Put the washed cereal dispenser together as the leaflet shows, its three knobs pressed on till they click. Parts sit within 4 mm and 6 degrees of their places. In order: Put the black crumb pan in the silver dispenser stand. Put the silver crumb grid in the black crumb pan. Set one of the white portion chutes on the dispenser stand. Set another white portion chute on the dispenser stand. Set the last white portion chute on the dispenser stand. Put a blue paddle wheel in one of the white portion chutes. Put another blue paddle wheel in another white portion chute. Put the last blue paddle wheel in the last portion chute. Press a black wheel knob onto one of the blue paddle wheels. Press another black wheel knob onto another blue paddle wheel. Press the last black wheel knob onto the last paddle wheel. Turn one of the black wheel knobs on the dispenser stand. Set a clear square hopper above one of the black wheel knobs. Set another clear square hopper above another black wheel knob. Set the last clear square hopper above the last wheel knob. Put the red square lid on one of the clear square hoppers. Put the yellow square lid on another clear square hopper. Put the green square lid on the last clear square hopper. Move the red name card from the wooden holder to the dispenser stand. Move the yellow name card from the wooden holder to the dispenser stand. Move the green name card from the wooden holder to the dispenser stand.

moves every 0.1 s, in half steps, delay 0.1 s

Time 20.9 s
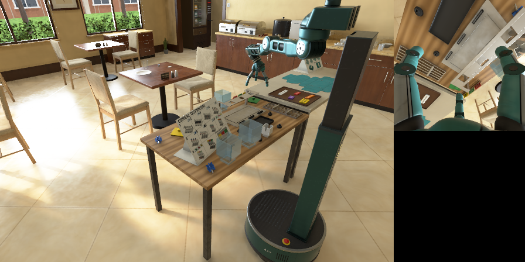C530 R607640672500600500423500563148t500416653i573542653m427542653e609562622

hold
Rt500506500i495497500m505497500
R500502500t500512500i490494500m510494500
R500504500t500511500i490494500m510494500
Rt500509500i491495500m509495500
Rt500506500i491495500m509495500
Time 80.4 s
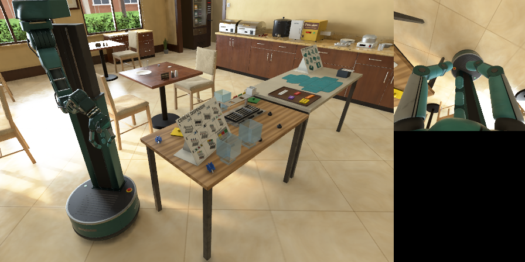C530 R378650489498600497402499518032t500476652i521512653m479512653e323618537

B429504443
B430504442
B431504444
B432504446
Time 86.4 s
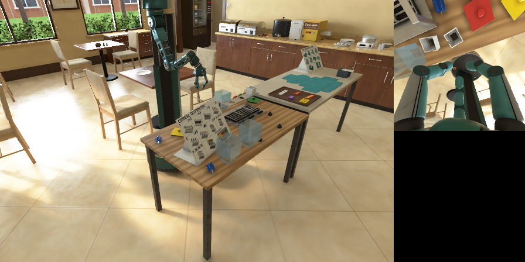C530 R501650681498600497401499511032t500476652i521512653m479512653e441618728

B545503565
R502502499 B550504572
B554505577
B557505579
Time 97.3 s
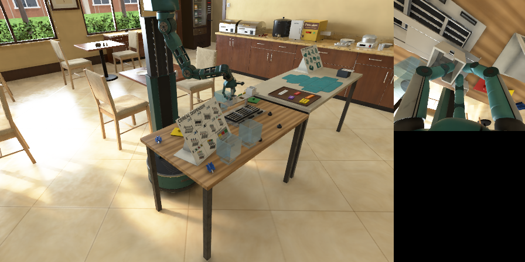C530 R556665660503600502427504432021t500479652i515509651m484509652e481617672

hold
Rm501500500
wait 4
R500484500t500495499i504502500m496502500
R500466500
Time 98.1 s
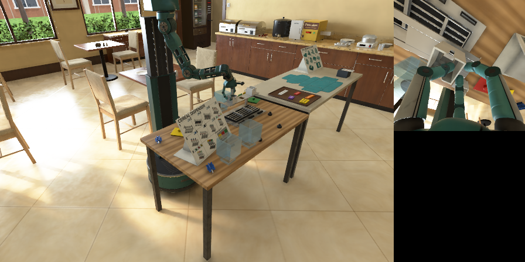C530 R556665660503600502427504432023t500480653i517510652m483510652e481617672

R499456498497496499500t500496500
R497454495495492499500
R494468483485480498500
R491484470475466497500
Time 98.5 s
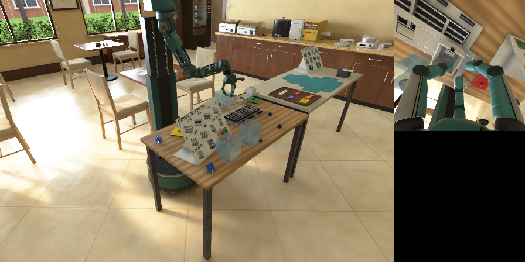C530 R556656659504600500429503430031t500475652i520512652m480512652e482616671

R490498464467456496500
R488506461466450497500
R486510462466448497500
R485512463466446497500
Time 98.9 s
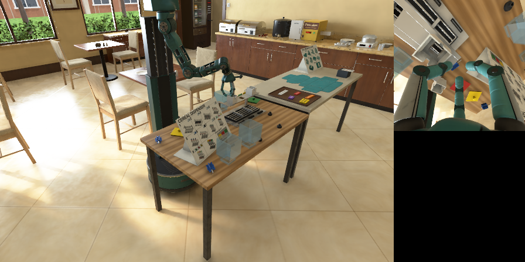C530 R554655651510597480454486412032t500475653i521512652m479512652e482617672

R486512464467444499500
R487512466468444501500
R487514471469444500500
R486514473471444501500
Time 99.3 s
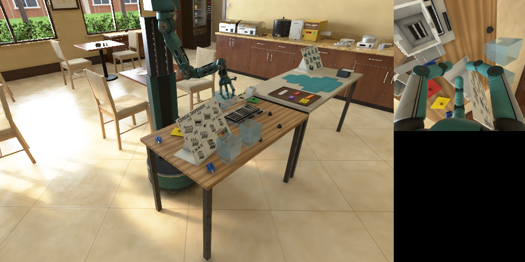C530 R551657643523590462493463407032t500475653i521512652m479512652e478619673

R485514479472442500500
R485512483475442501500
R482512490478440502500
R482510497478440502500
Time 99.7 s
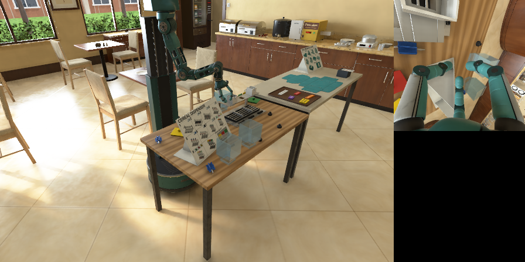C530 R548660638541581459531445422032t500475653i521512652m479512652e472621674

R482508501479440501500
R482508509482438501500
R478508518483438503500
R477508523481440504500
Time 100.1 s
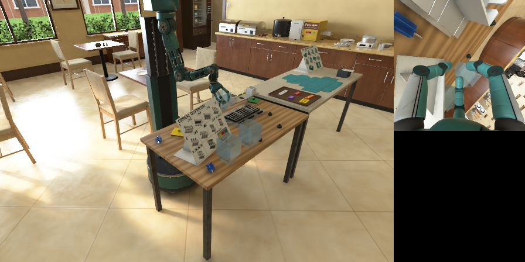C530 R544662638557576470561436454032t500475653i521512652m479512652e465623677

R474508527483440506500
R473508533482438509500
R472508535481440511500
R472510538480440514500
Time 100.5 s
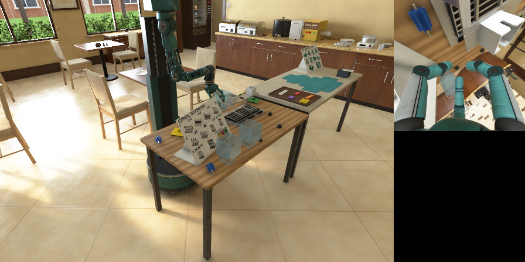C530 R539664645564576489576436496032t500475653i521512652m479512652e459625680

R470512539479442515500
R471514536478442518500
R471516536477444521500
R470516535477444521500
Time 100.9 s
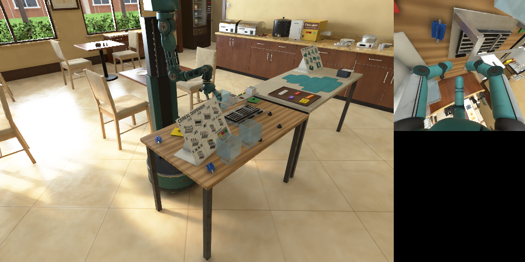C530 R532666653555583504575448540032t500475653i521512652m479512652e454626683

R468520533478444522500
R469522530478446525500
R469524530480448528500
R470526527481448530500
